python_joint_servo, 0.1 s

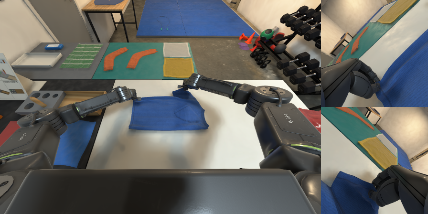R joints 71 33 -97 74 41 -46 65, 647 -172 48, 3 -1 -100, 100 0 3, 0, tips 14 36 102, 18 49 104, 4 49 104, -11 46 102, -23 48 92. L joints 53 42 -79 93 26 -57 66, 574 177 32, 4 0 -100, -100 0 -4, 0, tips 13 -37 102, 17 -48 105, 3 -47 104, -11 -44 102, -23 -46 92. Torso joints 764. Base. Head 0 57. Camera 125 0 620, 55 0 -84, 0 -100 0
right.servo_j([1.237, 0.573, -1.689, 1.292, 0.710, -0.809, 1.142])
right.gripper.move(0.000)
right.move_thumb(0.014, 0.036, 0.102)
right.move_index(0.018, 0.049, 0.104)
right.move_middle(0.004, 0.049, 0.104)
right.move_ring(-0.011, 0.046, 0.102)
right.move_little(-0.023, 0.048, 0.092)
left.servo_j([0.930, 0.735, -1.373, 1.630, 0.446, -0.987, 1.156])
left.gripper.move(0.000)
left.move_thumb(0.013, -0.037, 0.102)
left.move_index(0.017, -0.048, 0.105)
left.move_middle(0.003, -0.047, 0.104)
left.move_ring(-0.011, -0.044, 0.102)
left.move_little(-0.023, -0.046, 0.092)
torso.move(0.764)
base.move(0.000, 0.000, 0.000)
head.move(-0.001, 0.990)

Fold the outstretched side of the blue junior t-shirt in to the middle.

right.servo_j([1.241, 0.584, -1.686, 1.318, 0.706, -0.822, 1.149])
right.move_thumb(0.014, 0.039, 0.101)
right.move_index(0.017, 0.046, 0.103)
left.servo_j([0.927, 0.739, -1.372, 1.639, 0.438, -0.990, 1.163])
left.move_thumb(0.013, -0.042, 0.100)
left.move_index(0.017, -0.043, 0.103)
left.move_middle(0.004, -0.046, 0.104)
